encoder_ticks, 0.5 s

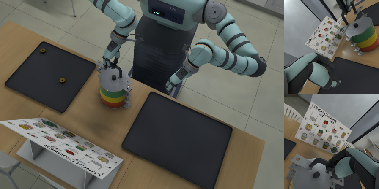R joints 131 54 -90 102 -128 103 -107, 567 -73 261, 0 13 -99, 89 -45 -6, 0, tips 13 36 103, 19 44 104, 5 43 103. L joints 76 70 -31 119 107 -100 66, 531 184 224, 1 0 -100, -89 45 -1, 22, tips 13 -22 105, 21 -56 105, 6 -57 106. Torso joints 135. Base. Camera 1118 222 1125, -48 -13 -87, -40 91 8
3535,2657,1025,3207,590,3221,828,0,13,36,103,19,44,104,5,43,103,2912,2849,1694,3400,3265,909,2804,22,13,-22,105,21,-56,105,6,-57,106,135,0,0,2048

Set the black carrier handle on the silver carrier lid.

3539,2650,1022,3200,592,3237,846,0,13,42,101,18,39,103,5,40,103,2912,2849,1694,3401,3264,909,2804,23,13,-21,105,21,-56,105,6,-56,106,135,0,0,2048
